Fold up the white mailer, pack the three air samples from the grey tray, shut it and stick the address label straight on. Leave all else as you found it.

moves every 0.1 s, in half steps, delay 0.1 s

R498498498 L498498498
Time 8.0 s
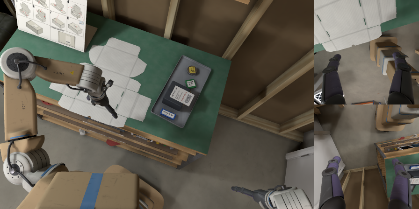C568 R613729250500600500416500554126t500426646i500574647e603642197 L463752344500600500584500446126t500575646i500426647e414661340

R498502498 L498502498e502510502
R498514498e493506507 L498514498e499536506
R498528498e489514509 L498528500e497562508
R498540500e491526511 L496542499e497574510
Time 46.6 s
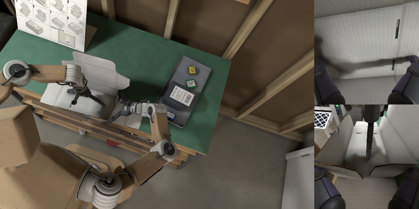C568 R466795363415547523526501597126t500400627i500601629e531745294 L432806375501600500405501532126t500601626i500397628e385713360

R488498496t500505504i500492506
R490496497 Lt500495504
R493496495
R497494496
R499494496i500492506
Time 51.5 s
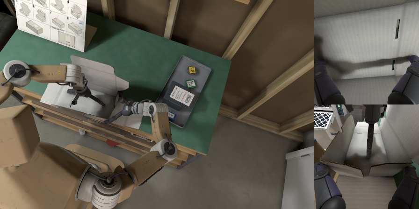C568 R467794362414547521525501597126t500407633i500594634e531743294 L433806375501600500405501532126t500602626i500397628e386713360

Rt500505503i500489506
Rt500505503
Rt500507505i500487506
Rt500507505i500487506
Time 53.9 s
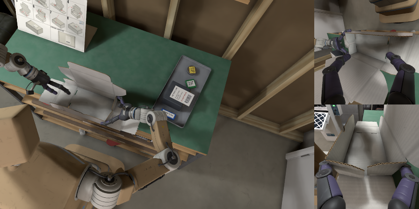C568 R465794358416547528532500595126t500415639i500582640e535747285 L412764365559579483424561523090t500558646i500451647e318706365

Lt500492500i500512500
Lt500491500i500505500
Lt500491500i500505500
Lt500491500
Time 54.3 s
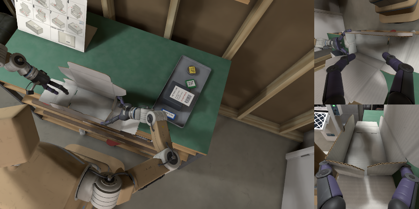C568 R465794358416547528532500595126t500415639i500582640e535747285 L412764365559579483424561523065t500546646i500464647e318706365

Lt500491500
Lt500498499i500506499
Lt500491498i500516496
L489504491499500496500t500497500i500503500
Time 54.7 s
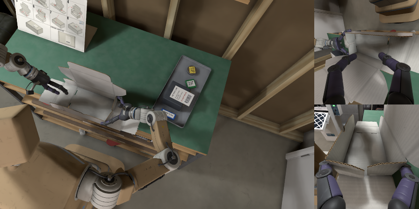C568 R465794358416547528532500595126t500415639i500582640e535747285 L412764365559579483424561523052t500538646i500469646e318706365

L463518473496500485500t500497500i500495501
L437532456493500475500t500500501i500491502
Rt500512505i500477508 L423542444490500468500
L430554449490500468500
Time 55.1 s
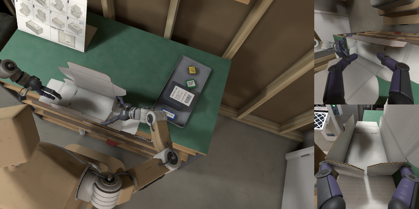C568 R465794358416547528532500595126t500415639i500582640e535747285 L403769359568570480433571520048t500534646i500469646e306712359

L456570466493498475500
L481576489496498485500
L500562516497498494500
L510540534
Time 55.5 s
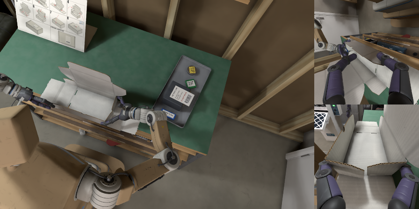C568 R465794358416547528532500595126t500415639i500582640e535747285 L395784354578558477444581516049t500534646i500467647e293721346

L514516544
R501504494500500500500 L520502547
L530496546e536500533
L539496539
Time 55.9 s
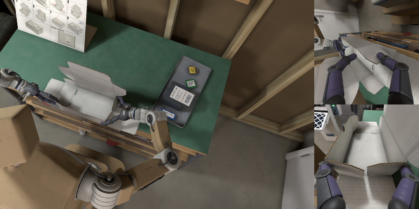C568 R465794358416547528532500595126t500415638i500582640e535747285 L399788363579557477445582515049t500533646i500467647e298725351

L546496530
L552496519
L556496507
L555496495
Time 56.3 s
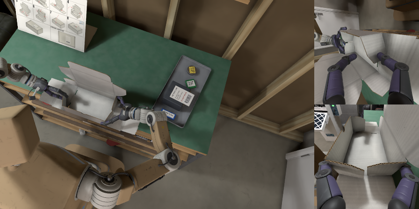C568 R465794358416547528532500595126t500415638i500582640e535748284 L408788369579557477445582515050t500534646i500467647e307726358

L555498483
L552498472
L547498462t500498500
L536498456
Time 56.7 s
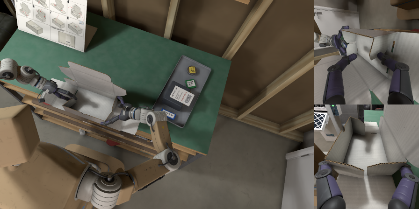C568 R465794358416547528532500595126t500415638i500582640e535748284 L419788367578558477444582515050t500535646i500467647e315728361

L524498455t500498500
L508496473
L484498518
L457498551e478480495
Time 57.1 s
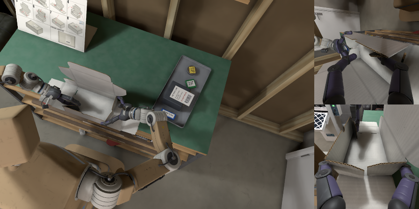C568 R465794358416547528532500595126t500415638i500582640e535748285 L424787360579558478445582516049t500533646i500467647e317731362

L431498553500500498500e465474489
L419500548511506495500t500501500
L421504548530522488500
L429508551549536478500
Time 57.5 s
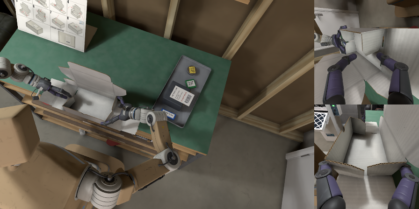C568 R465794358416547528532500595126t500415638i500582640e535747285 L409788372579557478448582523049t500533646i500467647e310726359

L439510553562544474500
L448512556568548473500
L455512565570548473500
L473512571561540478500
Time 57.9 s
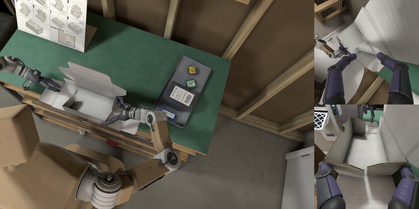C568 R465794358416547528532500595126t500415638i500582640e535747285 L397790382582552476474571565049t500534646i500467647e307724358

L495510568546530486500
L523504555529518492500
L546498532514506498500
L556494505501498504500
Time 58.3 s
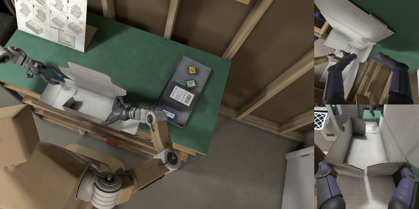C568 R465794358416547528532500595126t500415638i500582640e535747285 L397793398583550475501544590049t500534646i500467647e319725364

L551490478495494507500
L535488460485488510500
L512486451468474514500
L498486455450462516500e458502482
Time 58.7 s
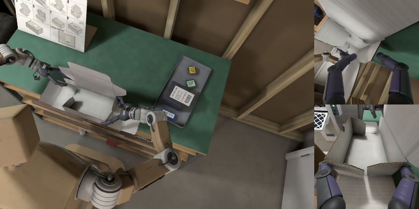C568 R465794358416547528532500595126t500415638i500582640e535747284 L406791393582553476492552585049t500534646i500467647e321725365

L503486462433452518500
L515486466425446518500
L526488467425444518500
L535490464434450514500t500498500
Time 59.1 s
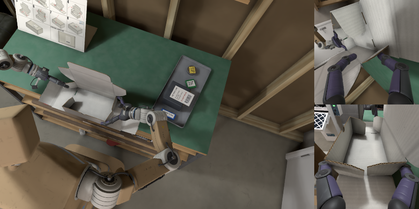C568 R465794358416547528531500595126t500415638i500582640e535748285 L407789386582553480462578550051t500535646i500467647e313727361

L543494463461466507500
L549496466484482502500t500497499
L554496473494488499500
L556496485498492500500
